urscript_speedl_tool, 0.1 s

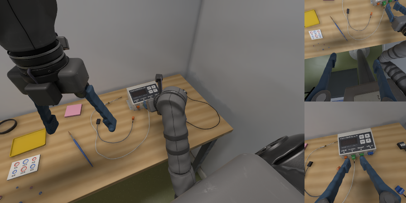R -8 486 466, -27 70 66, 92 0 38, 32. L -164 279 194, 0 100 0, 100 0 5, 124. Camera 578, 0 71 70, 100 0 0

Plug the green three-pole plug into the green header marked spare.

speedl(in_tool([-0.001, 0.002, -0.004, 0.01, -0.01, -0.08]), a=5) # right
rq_move(190) # right
speedl(in_tool([0.000, 0.000, 0.000, 0.00, 0.00, 0.00]), a=5) # left
rq_move(0) # left
